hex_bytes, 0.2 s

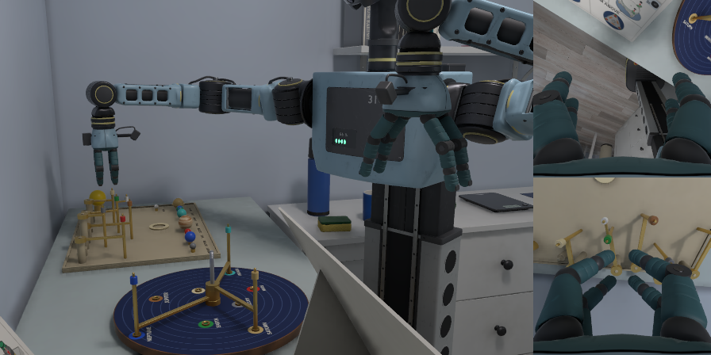R -421 281 1316, 0 100 0, 36 0 -93, 15, tips 18 -16 131, 19 15 131, -19 15 131, -19 -16 131. L 204 141 699, 0 100 0, -70 0 71, 112, tips 19 66 131, 19 -66 131, -19 -66 131, -19 66 131. Base. Camera 448, 0 21 98, 100 0 0

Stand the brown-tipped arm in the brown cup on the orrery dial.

8AD91883B7F07FC8A6DCA800800800800800800800800800800800800800800800800800800000800800800800800800800800800800800800800800800
